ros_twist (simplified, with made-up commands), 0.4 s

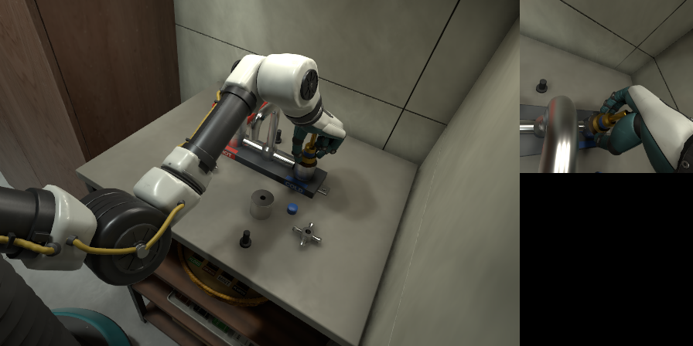R 584 -463 81, 1 1 -100, 84 -54 0, 36, tips 15 22 124, 24 72 126, 6 72 125, -10 41 58, -22 41 52. Base. Camera 73 -540 500, 68 23 -70, 43 -90 11

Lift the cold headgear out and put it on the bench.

twist: {linear: {x: 0.000, y: 0.000, z: 0.001}, angular: {x: 0.00, y: 0.00, z: -1.91}}
gripper: {position: 0.033}
thumb: {thumb_x: 0.000, thumb_y: 0.006, thumb_z: 0.000}
index: {index_x: 0.000, index_y: -0.007, index_z: 0.000}
middle: {middle_x: 0.000, middle_y: -0.006, middle_z: 0.000}
ring: {ring_x: 0.000, ring_y: -0.001, ring_z: 0.014}
little: {little_x: -0.001, little_y: -0.004, little_z: 0.014}
cmd_vel: {linear: {x: 0.000, y: 0.000}, angular: {z: 0.000}}
